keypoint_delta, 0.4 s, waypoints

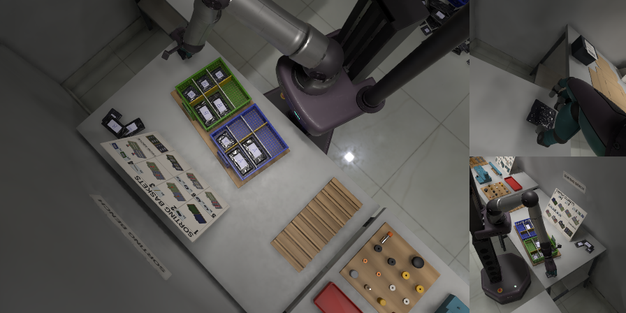R -212 1176 644, 0 100 0, -53 0 85, 42, tips 15 8 117, 15 86 118, 7 44 74, -10 41 66, -21 39 59. Base. Camera 1972, 0 99 16, 100 0 0

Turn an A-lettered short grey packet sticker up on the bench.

R491533492496501504502500497t500500499i500499500m500499499r500500500l500500499 B500500500
